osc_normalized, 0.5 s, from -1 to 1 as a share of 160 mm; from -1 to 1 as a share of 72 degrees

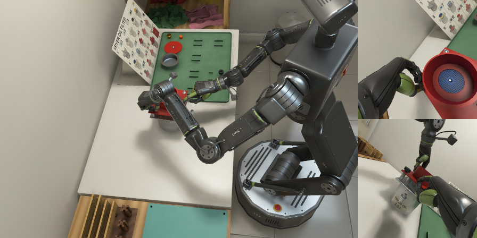R 443 211 875, 38 43 -82, 56 60 58, 0, tips 33 78 94, 29 110 121, 6 40 64, -10 38 58, -22 38 55. L 556 366 925, -1 0 -100, -99 -14 1, 24, tips 16 -29 124, 24 -67 125, 6 -69 125, -9 -40 61, -21 -40 55. Base. Camera -161 921 2087, 41 -40 -82, -79 -61 -9

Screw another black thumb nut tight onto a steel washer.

[-0.001, 0.002, 0.000, 0.000, 0.000, 0.000, 1.00, 0.000, 0.000, 0.000, 0.000, 0.000, 0.000, 0.000, 0.000, 0.000, 0.000, 0.000, 0.000, 0.000, 0.000, 0.000, 0.003, 0.002, -0.001, -0.003, 0.001, -0.138, 0.91, 0.020, -0.142, -0.057, -0.012, 0.057, -0.021, -0.007, 0.090, -0.032, 0.000, 0.001, -0.015, 0.005, 0.000, -0.019, 0.000, 0.000, 0.000]
